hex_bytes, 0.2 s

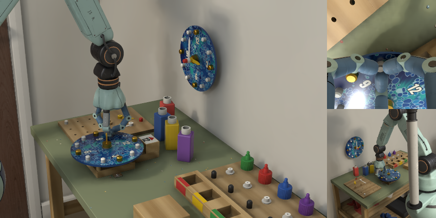R -149 717 1436, 1 100 1, 78 0 -62, 8, tips 0 -13 130, 11 5 131, -9 5 130. Base. Camera 779, 0 41 91, 100 -1 0

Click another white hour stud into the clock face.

8137F276E800800800E4880080E7FB7E97F77E780D7F17EE800800800
